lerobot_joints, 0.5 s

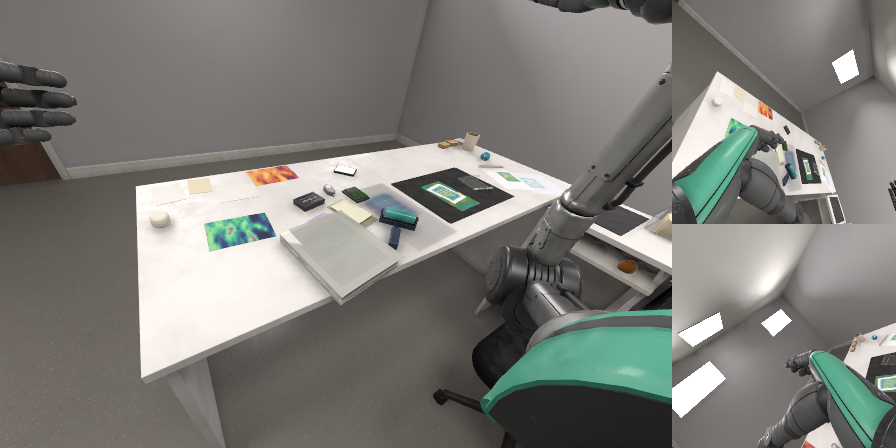R joints 56 46 32 132 36 -91 91, 427 -420 594, 94 34 -1, 34 -92 22, 96, tips 15 -12 123, 21 106 124, 4 106 125, -13 107 122, -28 104 102. L joints 59 35 -13 124 79 -69 102, 475 38 446, -8 -99 -6, -95 6 30, 96, tips 15 12 123, 21 -106 124, 4 -106 125, -13 -107 122, -28 -104 102. Torso joints 188. Camera 164 -48 498, 65 -47 -60, -52 -85 10
{"right_j1.pos": 55.8, "right_j2.pos": 46.3, "right_j3.pos": 31.6, "right_j4.pos": 132.4, "right_j5.pos": 36.5, "right_j6.pos": -90.7, "right_j7.pos": 90.6, "right_grip.pos": 100, "right_thumb_x.pos": 14.9, "right_thumb_y.pos": -12.0, "right_thumb_z.pos": 123.1, "right_index_x.pos": 21.1, "right_index_y.pos": 105.6, "right_index_z.pos": 124.3, "right_middle_x.pos": 3.9, "right_middle_y.pos": 106.3, "right_middle_z.pos": 125.3, "right_ring_x.pos": -12.6, "right_ring_y.pos": 106.7, "right_ring_z.pos": 121.6, "right_little_x.pos": -28.2, "right_little_y.pos": 104.3, "right_little_z.pos": 102.2, "left_j1.pos": 58.6, "left_j2.pos": 35.4, "left_j3.pos": -13.3, "left_j4.pos": 123.8, "left_j5.pos": 79.1, "left_j6.pos": -69.3, "left_j7.pos": 101.8, "left_grip.pos": 100, "left_thumb_x.pos": 15.0, "left_thumb_y.pos": 11.9, "left_thumb_z.pos": 123.1, "left_index_x.pos": 21.1, "left_index_y.pos": -105.6, "left_index_z.pos": 124.2, "left_middle_x.pos": 4.0, "left_middle_y.pos": -106.2, "left_middle_z.pos": 125.3, "left_ring_x.pos": -12.6, "left_ring_y.pos": -106.9, "left_ring_z.pos": 121.5, "left_little_x.pos": -28.1, "left_little_y.pos": -104.4, "left_little_z.pos": 102.2, "t1.pos": 188.5}

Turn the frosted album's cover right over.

{"right_j1.pos": 55.7, "right_j2.pos": 46.2, "right_j3.pos": 31.6, "right_j4.pos": 132.4, "right_j5.pos": 36.4, "right_j6.pos": -90.7, "right_j7.pos": 90.6, "right_grip.pos": 77, "right_thumb_x.pos": 14.9, "right_thumb_y.pos": -12.0, "right_thumb_z.pos": 123.1, "right_index_x.pos": 15.6, "right_index_y.pos": 105.6, "right_index_z.pos": 124.2, "right_middle_x.pos": 6.0, "right_middle_y.pos": 45.3, "right_middle_z.pos": 87.4, "right_ring_x.pos": -10.5, "right_ring_y.pos": 40.9, "right_ring_z.pos": 89.0, "right_little_x.pos": -22.1, "right_little_y.pos": 49.7, "right_little_z.pos": 98.6, "left_j1.pos": 58.5, "left_j2.pos": 35.4, "left_j3.pos": -13.3, "left_j4.pos": 123.8, "left_j5.pos": 79.1, "left_j6.pos": -69.3, "left_j7.pos": 101.8, "left_grip.pos": 100, "left_thumb_x.pos": 15.0, "left_thumb_y.pos": 11.9, "left_thumb_z.pos": 123.1, "left_index_x.pos": 21.1, "left_index_y.pos": -105.6, "left_index_z.pos": 124.2, "left_middle_x.pos": 4.0, "left_middle_y.pos": -106.2, "left_middle_z.pos": 125.3, "left_ring_x.pos": -12.6, "left_ring_y.pos": -106.9, "left_ring_z.pos": 121.5, "left_little_x.pos": -28.1, "left_little_y.pos": -104.4, "left_little_z.pos": 102.2, "t1.pos": 188.5}
